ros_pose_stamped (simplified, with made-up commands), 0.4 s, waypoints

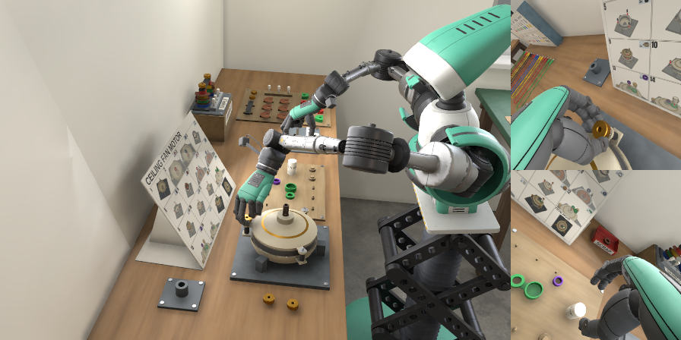R 443 -209 150, 0 1 -100, 100 1 0, 51, tips 15 14 124, 23 80 125, 6 80 125, -10 40 66, -22 39 60. L 565 185 102, 0 1 -100, -52 -86 -1, 17, tips 16 -30 124, 23 -64 126, 6 -60 125, -10 -40 60, -21 -40 55. Base. Camera 455 1283 926, 7 -85 -52, -99 -10 3
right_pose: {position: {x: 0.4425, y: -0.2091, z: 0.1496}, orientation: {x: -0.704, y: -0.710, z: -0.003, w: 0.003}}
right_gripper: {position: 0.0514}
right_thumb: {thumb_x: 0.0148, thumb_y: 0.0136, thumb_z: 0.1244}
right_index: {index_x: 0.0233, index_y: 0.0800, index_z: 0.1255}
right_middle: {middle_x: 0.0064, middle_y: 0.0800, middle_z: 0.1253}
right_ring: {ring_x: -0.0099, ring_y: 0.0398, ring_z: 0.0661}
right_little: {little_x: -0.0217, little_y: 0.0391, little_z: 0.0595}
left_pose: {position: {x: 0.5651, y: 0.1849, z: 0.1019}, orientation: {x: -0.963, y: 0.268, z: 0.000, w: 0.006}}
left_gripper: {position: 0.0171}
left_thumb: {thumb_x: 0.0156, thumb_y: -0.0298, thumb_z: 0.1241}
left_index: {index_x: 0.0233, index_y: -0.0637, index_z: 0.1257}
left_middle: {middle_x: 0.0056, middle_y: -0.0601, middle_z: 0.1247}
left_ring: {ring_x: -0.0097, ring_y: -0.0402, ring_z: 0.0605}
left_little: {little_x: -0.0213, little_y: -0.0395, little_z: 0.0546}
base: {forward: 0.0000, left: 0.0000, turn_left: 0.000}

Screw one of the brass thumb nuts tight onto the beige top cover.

right_pose: {position: {x: 0.4423, y: -0.2089, z: 0.1508}, orientation: {x: -0.704, y: -0.710, z: -0.003, w: 0.002}}
right_gripper: {position: 0.0512}
right_thumb: {thumb_x: 0.0148, thumb_y: 0.0141, thumb_z: 0.1244}
right_index: {index_x: 0.0233, index_y: 0.0796, index_z: 0.1255}
right_middle: {middle_x: 0.0063, middle_y: 0.0793, middle_z: 0.1254}
right_ring: {ring_x: -0.0099, ring_y: 0.0398, ring_z: 0.0658}
right_little: {little_x: -0.0216, little_y: 0.0391, little_z: 0.0591}
left_pose: {position: {x: 0.5647, y: 0.1861, z: 0.1017}, orientation: {x: -0.759, y: 0.651, z: 0.001, w: 0.003}}
left_gripper: {position: 0.0020}
left_thumb: {thumb_x: 0.0183, thumb_y: -0.0596, thumb_z: 0.1116}
left_index: {index_x: 0.0212, index_y: -0.0447, index_z: 0.1187}
left_middle: {middle_x: 0.0058, middle_y: -0.0476, middle_z: 0.1184}
left_ring: {ring_x: -0.0097, ring_y: -0.0408, ring_z: 0.0578}
left_little: {little_x: -0.0211, little_y: -0.0407, little_z: 0.0522}
base: {forward: 0.0001, left: 0.0001, turn_left: 0.000}
